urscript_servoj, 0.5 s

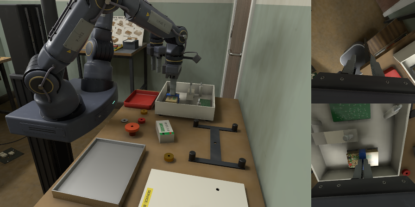R joints -22 47 16 87 -32 64 53, 460 29 920, 0 0 -100, -1 -100 0, 3. L joints -33 6 -37 123 -21 53 54, 336 261 942, 0 0 -100, 70 -71 -1, 38. Torso joints 481. Base. Camera 572 -795 1254, -20 88 -43, 97 22 1
servoj([-0.3834, 0.8156, 0.2837, 1.5121, -0.5544, 1.1160, 0.9269]) # right
rq_move(249) # right
servoj([-0.5824, 0.1038, -0.6494, 2.1457, -0.3654, 0.9265, 0.9386]) # left
rq_move(167) # left
set_torso([0.481])
set_base([0.000, 0.000, 0.0000])

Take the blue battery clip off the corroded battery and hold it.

servoj([-0.3857, 0.8075, 0.2866, 1.5042, -0.5487, 1.1316, 0.9217]) # right
rq_move(255) # right
set_base([0.000, 0.000, 0.0004])
